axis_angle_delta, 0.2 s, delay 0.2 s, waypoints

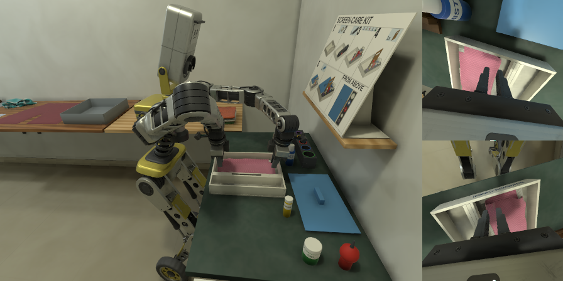R 252 -55 79, -1 21 -98, -19 96 21, 16. L 473 -7 81, -17 17 -97, 20 -96 -20, 16. Base. Camera 499 -783 619, -32 81 -49, 94 33 -6

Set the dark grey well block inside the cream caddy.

right position: 0.7 -0.7 3.8; rotation: -0.15 0.00 0.99 5.7
left position: -0.3 1.2 5.3; rotation: -0.17 0.21 0.96 7.3
base: 0.0 0.0 0.0
